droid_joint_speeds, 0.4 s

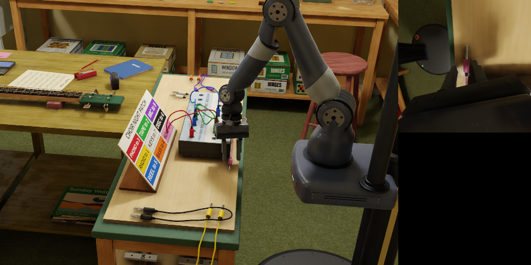R joints 15 39 112 21 38 44, 379 -32 41, -6 24 -97, 97 24 0, 38. Torso joints 529. Base. Camera 378 1486 998, 7 -87 -49, -100 -9 2

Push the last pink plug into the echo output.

[-0.01, 0.07, 0.01, 0.04, -0.07, -0.03, 0.66, 0.000, 0.000, 0.000, 0.000]
